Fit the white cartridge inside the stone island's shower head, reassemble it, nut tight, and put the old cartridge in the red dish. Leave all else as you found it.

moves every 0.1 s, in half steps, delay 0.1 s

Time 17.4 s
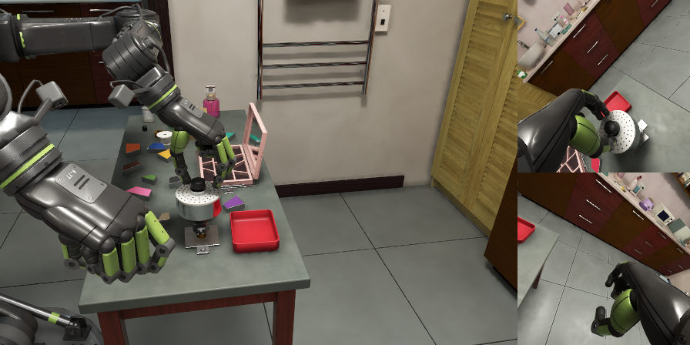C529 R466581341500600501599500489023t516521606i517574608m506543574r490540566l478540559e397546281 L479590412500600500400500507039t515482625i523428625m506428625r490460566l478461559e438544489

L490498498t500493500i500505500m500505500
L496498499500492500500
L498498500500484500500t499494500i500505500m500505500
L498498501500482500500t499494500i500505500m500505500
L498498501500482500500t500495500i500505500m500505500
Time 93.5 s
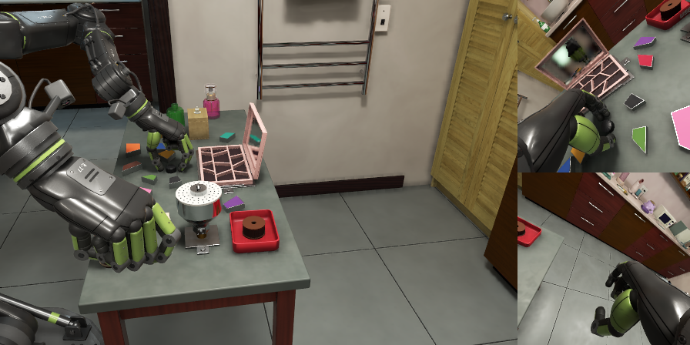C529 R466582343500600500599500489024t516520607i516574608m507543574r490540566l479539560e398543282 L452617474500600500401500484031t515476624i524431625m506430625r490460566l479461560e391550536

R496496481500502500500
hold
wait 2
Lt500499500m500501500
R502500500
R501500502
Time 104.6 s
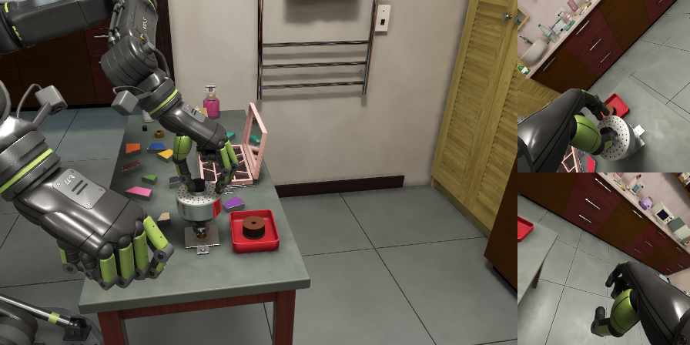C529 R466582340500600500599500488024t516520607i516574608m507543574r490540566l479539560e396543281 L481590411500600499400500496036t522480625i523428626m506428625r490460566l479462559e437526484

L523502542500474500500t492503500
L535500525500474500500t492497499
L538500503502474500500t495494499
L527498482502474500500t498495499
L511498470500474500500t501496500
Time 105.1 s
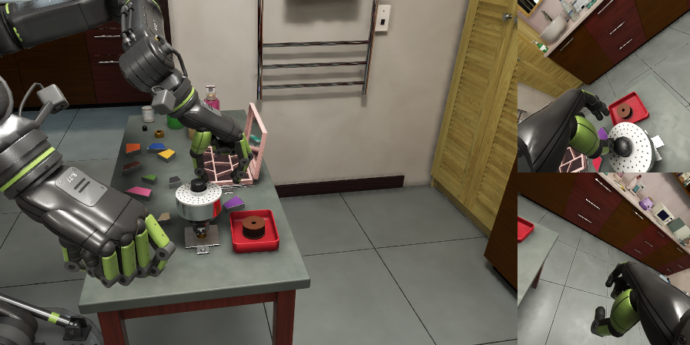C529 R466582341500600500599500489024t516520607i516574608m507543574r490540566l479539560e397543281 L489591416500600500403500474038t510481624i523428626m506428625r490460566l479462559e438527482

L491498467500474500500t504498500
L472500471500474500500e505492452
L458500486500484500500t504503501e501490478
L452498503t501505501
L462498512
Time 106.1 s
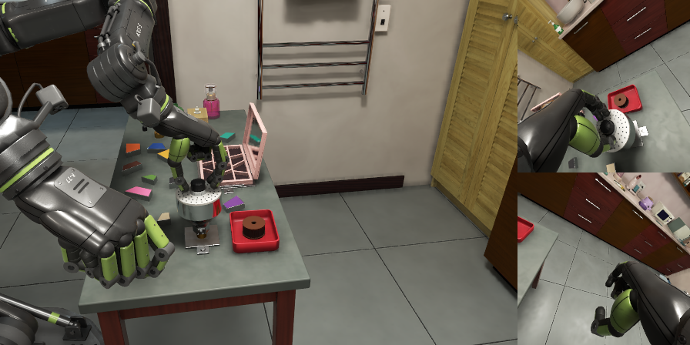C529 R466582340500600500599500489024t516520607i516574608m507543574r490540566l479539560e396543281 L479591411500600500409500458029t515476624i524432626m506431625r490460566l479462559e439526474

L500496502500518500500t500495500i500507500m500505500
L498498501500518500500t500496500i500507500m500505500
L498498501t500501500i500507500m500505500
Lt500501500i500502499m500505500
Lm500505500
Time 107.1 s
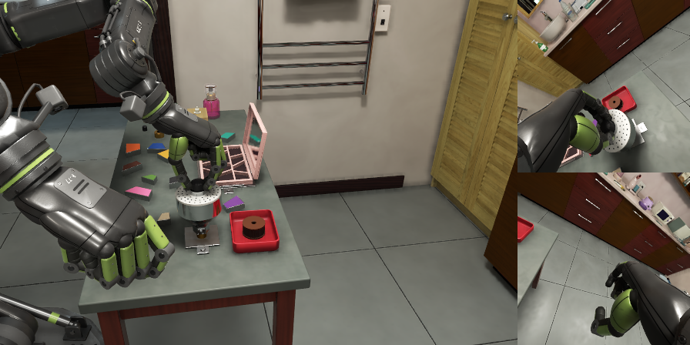C529 R466582340500600500599500489024t516520607i516574608m507543574r490540566l479539560e396543281 L479591411500600500401500486016t515471624i524441626m506440625r490460564l479461557e438526481

L498498501500560500500m499511495r500500497
L498498501498560501500t502476492i497513495m499512494r500500497l500500498e484506550
L498498501498560501500t503474490i496515494m499513493r500500497l500500498
L498498501500560500500t503473490r500500497l500499498
L497498503500560500500i497516494l500499498
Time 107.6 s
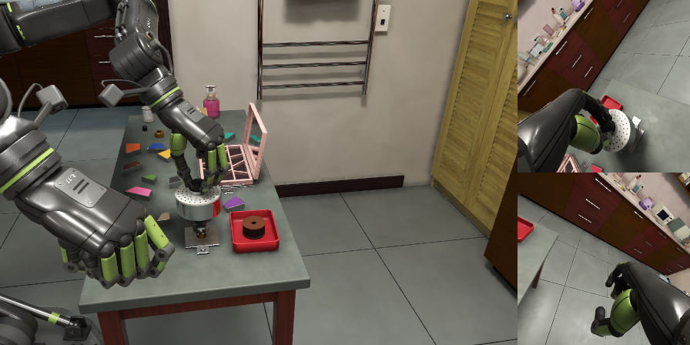C529 R466582340500600500599500489024t516520607i516574608m507543574r490540566l479539560e396543281 L479591411500600500407500536016t516471624i524441626m505440625r490460560l479461554e435527491

L497498503498560500500r500499498
L497498503498560500500e490510524
L497498503500560502500t502474490i497517493r500499498l500499499
L500498502500558502500
L500498502500558500500
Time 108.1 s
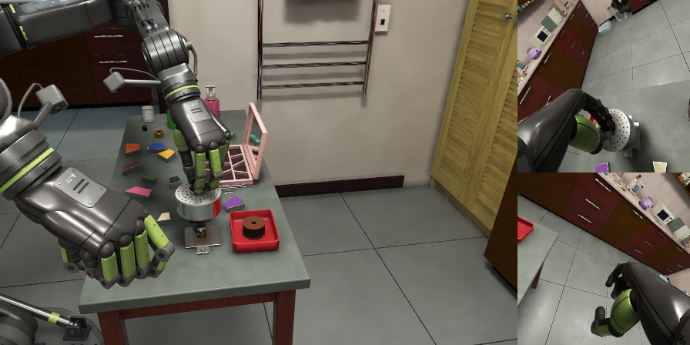C529 R466582340500600500599500489024t516520607i516574608m507543574r490540566l479539560e396543281 L479591411500600500444500583015t516471624i525441626m505440625r490459557l479459551e432532498

L499496504500560500500t501477492i496515494m501512495r499499499l500499499
L499496504500560500500t501481494i496513495m501510496
L499498504500556500500t501478492i496515494m500512494r499498499
L499498504500536500500t502475491i497516494m499513494
Lt501474490i497517493m499514493r500499500
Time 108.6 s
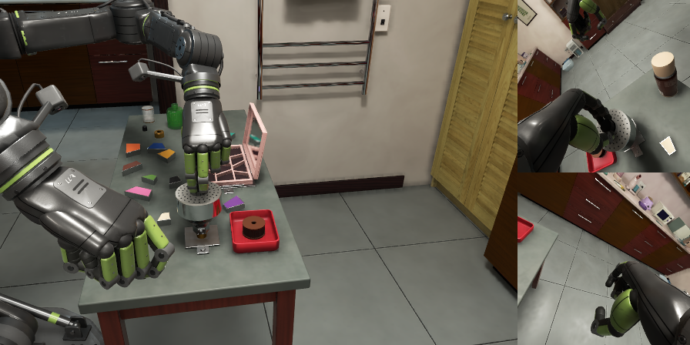C529 R466582340500600500599500488024t516520607i516574608m507543574r490540566l479539560e396543281 L479591411500600500489500599016t516471624i524440626m506440625r490457556l478458550e435541496

L499496504500502500500
hold
hold
L499496504502508500500t502476492i497515494m500512494
L499496504502512500500t501489497i499507498m500506498
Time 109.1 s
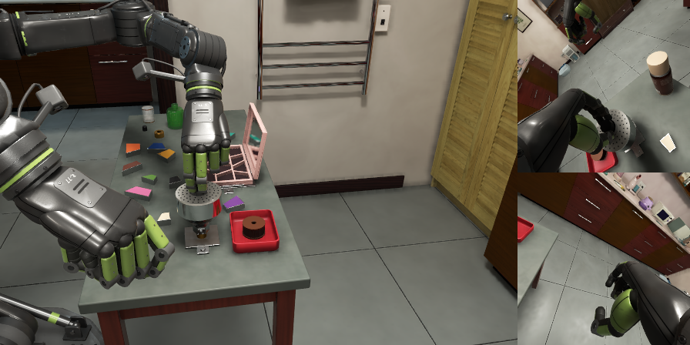C529 R466582340500600500599500489024t516520607i516574608m507543574r490540566l479539560e396543281 L478591411500600499491501600015t515471624i524441626m506439625r490457556l478458550e435541496

L499496504500502500500t500501500i500499500m500499500
L499496504500486500500
L500498502502468500500t500502500i499498500m500497500e493474511
L500498502502452500500t500504500i499497500m500496500
L500498502500440500500t500507500i500491499m500493500r500502503l500502504e489446510
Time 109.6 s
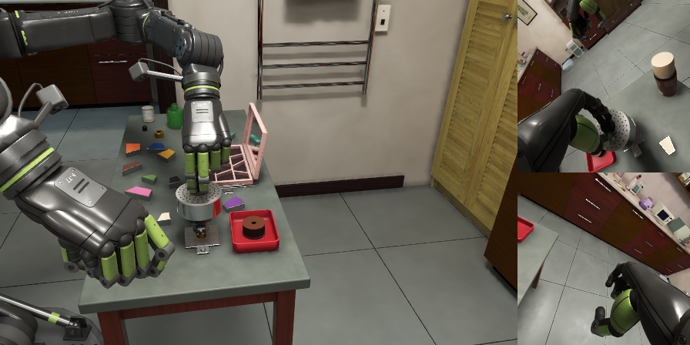C529 R466582340500600500599500489024t516520607i516574608m507543574r490540566l479539560e396543281 L479591411500600500473500596022t516474624i524437626m506436626r490457556l478458550e434538497

L500498502500434500500t500503500i500491499r500501503l500501503
L498498501500430500500t499500500i500495499r500502506l501502505
L496498501500428500500t500498500i499500500r500501504l501501503e500478492
L496498499500426500500i500502500e509516490
L500498500500422500500t500499500r500500502l500500502e517542481
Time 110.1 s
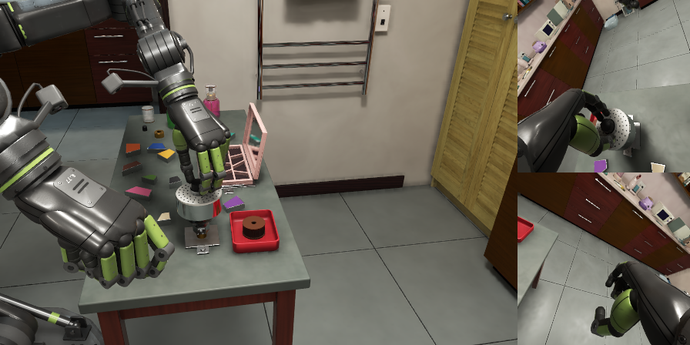C529 R466582340500600500599500489024t516520607i516574608m507543574r490540566l479539560e396543281 L478591411500600500421500561030t515476624i523430625m506430626r490459562l479461556e433530497

L502498500500410500500r500500502e524532460
L500498502500404500500r500500502l500500502
L498496500500418500500r500500502
L500498502502438500500t500496500i500505500m500506499r500501502l501500502
L500498502502460500500
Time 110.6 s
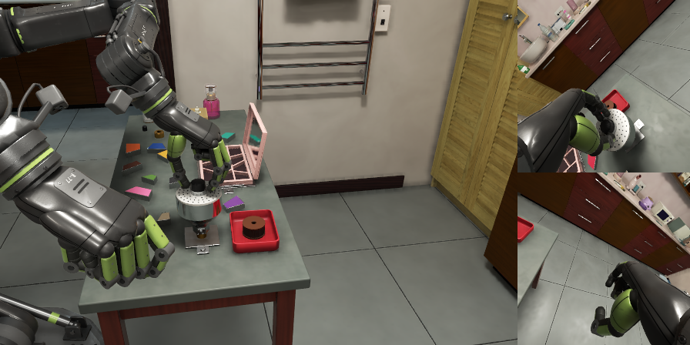C529 R466582340500600500599500489024t516520607i516574608m507543574r490540566l479539560e396543281 L479591411500600500400500492028t515475624i524432625m506432626r490460565l478461559e438533484

L498498501500478500500t500496500i500505500m500505500
L498498501500498500500t500501500i500505500m500504500
L500498502500510500500i500505500m500504500
L500498502500510500500i500505500m500505500
Li500506500m500505500
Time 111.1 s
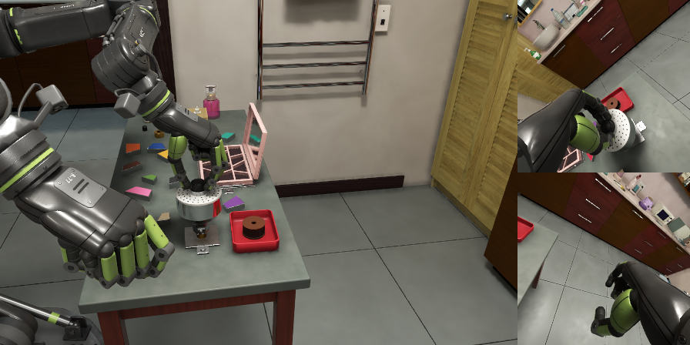C529 R466582340500600500599500489024t516520607i516574608m507543574r490540566l479539560e396543281 L479591411500600500401500487020t515474624i524439626m506439625r490460566l479461560e439534483

Lt500498500i499501500m500501500
Lt501487497i498506497m500505497r500499498l500500499
L496498501500506500500t502477493i498511495m500509495r500500497l500500497
L498498501500528500500t503472490i498514494m499513493r500500497e493496523
L498498501500550500500m499514493r500500497l501500497
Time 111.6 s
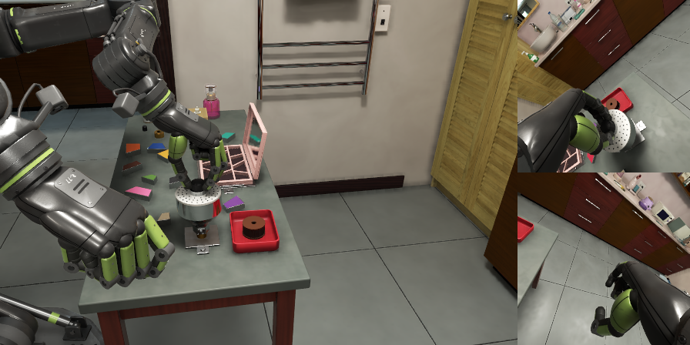C529 R466582340500600500599500489024t516520607i516574608m507543574r490540566l479539560e396543281 L479591411500600500400500496016t515472624i525441625m506440625r490460563l479461557e438533485

L498498501498560500500r500500497
L498498501498560500500t502474491r500500497l501499498
L498498501498560500500r500500497l500500498e485508538
L498498501500560500500
L498498501500562502500r500499497l500500498
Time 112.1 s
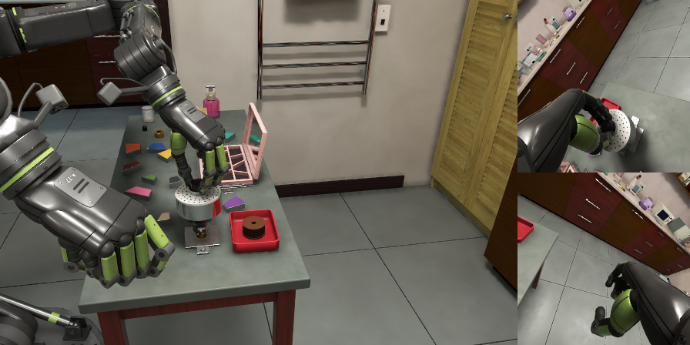C529 R466582340500600500599500489024t516520607i516574608m507543574r490540566l479539560e396542281 L479591411501600500413500550015t515471624i525441625m505440625r490460559l479460554e434535496

L498498501500560502500
L498498501498560500500
L497498503498562500500r499499499l500499499
L497498503500562500500
L498496501500562500500
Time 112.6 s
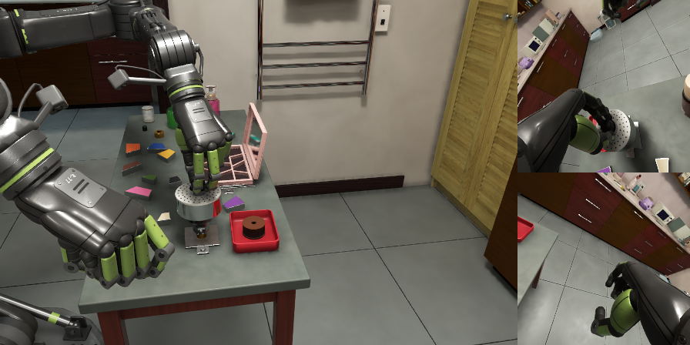C529 R466582340500600500599500489024t516520607i516574608m507543574r490540566l479539560e396543281 L479591411500600500449500586015t516471624i525441625m505440625r490459557l478459552e433539499

L500496502500560500500r500498499l500499499
L500496502500556500500e511520478
L500496502500534498500
L499496504500512498500
L499496504500502500500
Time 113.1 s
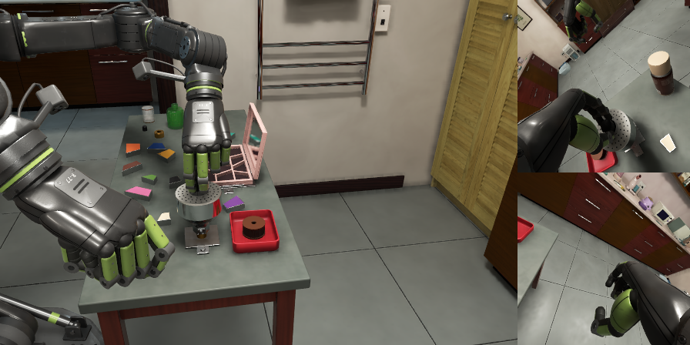C529 R466582340500600500599500489024t516520607i516574608m507543574r490540566l479539560e396542281 L479591411500600500490500599015t516471624i525441625m505440625r490457556l478458551e435545496

hold
L500496502500502500500t500482494i497510496m500510495
L500496502500508500500t500495499i499503499m500503499
L498496501500512500500t500501500i500499500m500499500
L498496501500502500500t500503500i500497500m500496500
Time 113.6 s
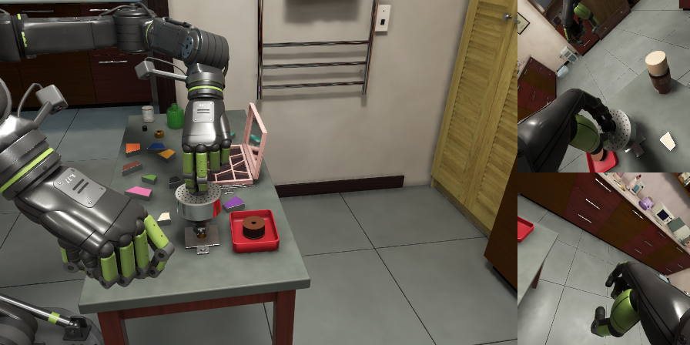C529 R466582340500600500599500489024t516520607i516574608m507543574r490540566l479539560e396542281 L479591411500600499495501600017t517472624i525439626m505439625r490457556l478458551e435545495

L500498502500486500500t499501500i500500499m500499500
L500498502500466500500t499502500i500499500m500498500
L497498503502450500500t499504500i500493500m500494500r500502502l500501502e489472522
L497498503502436500500i499492500r500501504l501502503
L496500501500428500500t499501500i499495500m501495500r500503504l501502505
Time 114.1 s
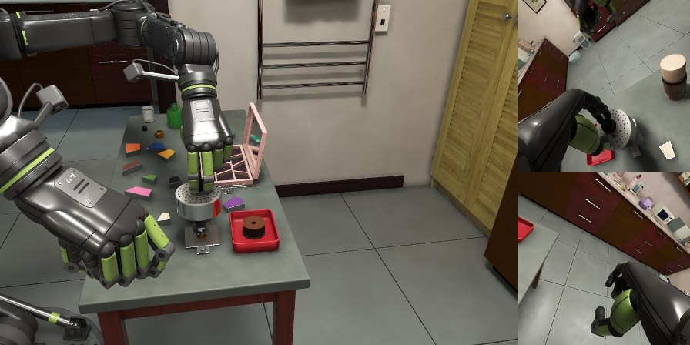C529 R466582340500600500599500489024t516520607i516574608m507543574r490540566l479539560e396543281 L479591411500600500460499592029t515476624i525432625m505433625r490458558l478459553e433540499

L496498499500424500500i499499500m501498500r500501505e497484503
L498498500500420500500r500500504e506520491
L500498500500416500500r500500504l500500502e513538480
L500498500500406500500r500500502
L500498500500400500500r500500502l500500502
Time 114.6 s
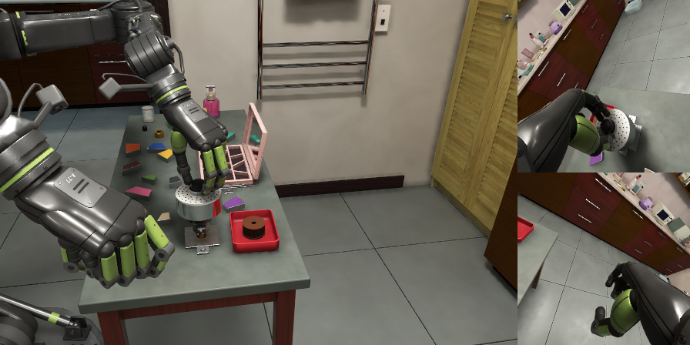C529 R466582340500600500599500489024t516520607i516574608m507543574r490540566l479539560e396543281 L478591411499600500408499539030t515476624i524431625m506431625r490460564l478461558e435543495

L500496502500412498500r500500502
L500496502502432499500t500497500i500503500m500504500l501500502
L500498502502454500500t500495500i500504500m500505500
L500498502500472500500i500504500m500505500
L497498503500492500500t500501500i500505500m500505500
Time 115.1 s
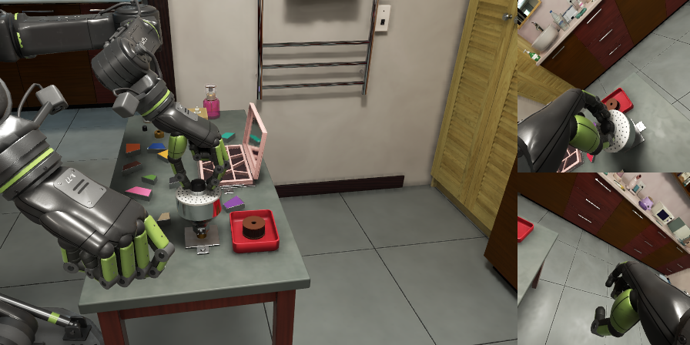C529 R466582340500600500599500489024t516520607i516574608m507543574r490540566l479539560e396543281 L479590411500600499401500483023t515473624i524434625m506435625r490460566l479461560e440542483

L498498501500508500500i500505500m500505500
L500498502500510500500t500501500i500505500m500505500
Li500505500m500501500
L498498501500502500500i500505500
Lt501491498i499503499m500505498r500500499l500500499
